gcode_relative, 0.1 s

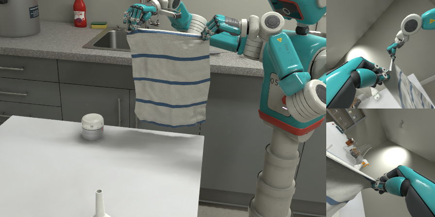R 484 -213 1226, 60 14 -79, 76 19 62, 0, tips 10 28 83, 11 36 83, 4 27 83, -8 28 80, -18 45 72. L 354 -79 1226, 42 -64 -65, -62 33 -72, 0, tips 13 -28 83, 17 -34 83, 3 -27 83, -8 -29 81, -18 -30 72. Camera 996 592 1452, -55 -71 -43, -80 60 4

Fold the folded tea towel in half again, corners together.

T1 G91 G1 X7.3 Y8.2 Z-8.9 A0.2 B0.0 C0.2 S0.1
T2 G91 G1 X7.4 Y6.8 Z-9.1 A-0.3 B0.1 C-0.2 S0.0
